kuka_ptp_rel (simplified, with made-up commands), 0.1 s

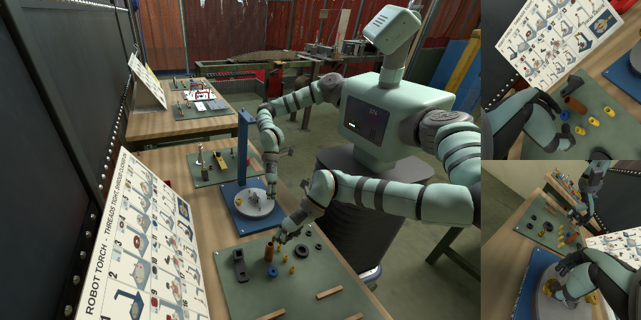R joints 63 39 -60 107 76 -68 32, 462 11 69, 0 1 -100, 45 89 1, 20, tips 10 31 100, 20 64 105, 6 63 105. L joints 81 70 -88 119 63 -79 117, 514 229 85, 0 0 -100, -98 -19 0, 12, tips 14 -22 90, 14 -56 91, 5 -37 62. Torso joints 212. Base. Camera 781 569 624, -28 -79 -55, -95 32 1

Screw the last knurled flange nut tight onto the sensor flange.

R: PTP_REL {A1 0.03, A2 -0.03, A3 -0.03, A4 0.08, A5 -0.06, A6 -0.08, A7 0.14}
R: GRIP(54.1)
R: SET_thumb({thumb_x 2.4, thumb_y 2.6, thumb_z 0.2})
L: PTP_REL {A1 -0.03, A2 0.10, A3 0.01, A4 0.10, A5 -0.06, A6 0.03, A7 0.02}
L: GRIP(12.3)
